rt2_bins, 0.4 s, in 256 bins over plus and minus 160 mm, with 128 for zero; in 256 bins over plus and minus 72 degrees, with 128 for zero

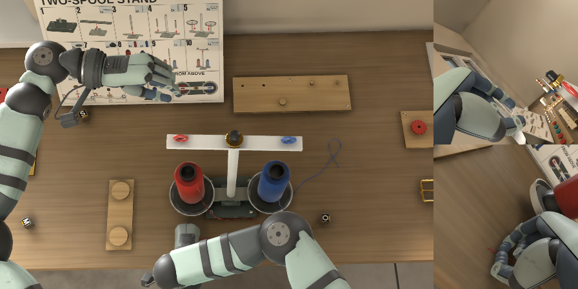R 379 117 758, 0 0 -100, 100 0 0, 0, tips 14 34 91, 16 42 92, 5 36 60, -8 34 53. L 555 112 1188, -13 -71 -69, -1 70 -72, 6, tips 13 -26 104, 13 -52 105, 5 -37 63, -8 -34 56. Base. Camera 191 34 1935, 35 0 -94, -1 -100 -1

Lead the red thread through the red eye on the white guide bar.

0 128 128 128 128 128 128 229 128 118 130 126 139 129 128 128 130 128 128 130 128 128 128 128 128 128 236 128 128 128 128 128 128 128 128 128 128 128 128 128 128 128
